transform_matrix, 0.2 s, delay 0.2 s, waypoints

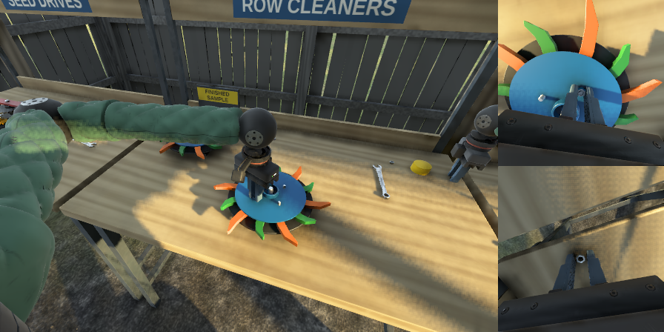R 908 -453 12, 0 0 -100, -99 10 0, 21. L 565 147 67, 0 0 -100, 41 91 0, 12. Base. Camera 145 26 523, 74 25 -63, 31 -95 0
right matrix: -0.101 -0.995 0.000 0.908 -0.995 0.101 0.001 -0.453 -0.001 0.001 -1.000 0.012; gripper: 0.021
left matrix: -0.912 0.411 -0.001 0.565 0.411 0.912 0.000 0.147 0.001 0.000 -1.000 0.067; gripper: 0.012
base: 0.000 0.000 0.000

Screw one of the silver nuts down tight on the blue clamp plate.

right matrix: -0.101 -0.995 0.000 0.908 -0.995 0.101 0.002 -0.454 -0.002 0.000 -1.000 0.013; gripper: 0.022
left matrix: -0.603 0.798 -0.002 0.565 0.798 0.603 0.002 0.147 0.003 0.000 -1.000 0.068; gripper: 0.022
base: 0.000 0.000 0.001
